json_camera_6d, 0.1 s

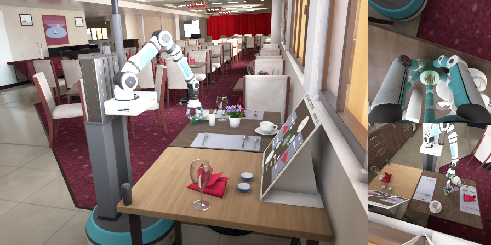R 75 -27 2137, 4 95 30, 79 -22 57, 40, tips 0 -26 146, 25 -8 146, 16 23 146, -17 24 146, -27 -8 146. Base. Camera 659, -4 -95 -30
{"arm": {"position": [0.075, -0.027, 2.137], "rotation": [-0.611, -0.212, 0.763, 0.791, -0.217, 0.573], "gripper": 0.040, "thumb": [0.000, -0.026, 0.146], "index": [0.025, -0.008, 0.146], "middle": [0.016, 0.023, 0.146], "ring": [-0.017, 0.024, 0.146], "little": [-0.027, -0.008, 0.146]}, "base": [0.000, 0.000, 0.000]}

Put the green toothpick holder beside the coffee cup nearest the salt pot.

{"arm": {"position": [0.075, -0.027, 2.137], "rotation": [-0.611, -0.213, 0.763, 0.791, -0.216, 0.573], "gripper": 0.056, "thumb": [0.000, -0.035, 0.146], "index": [0.033, -0.011, 0.146], "middle": [0.021, 0.030, 0.147], "ring": [-0.022, 0.030, 0.146], "little": [-0.034, -0.010, 0.146]}, "base": [0.000, 0.000, 0.000]}
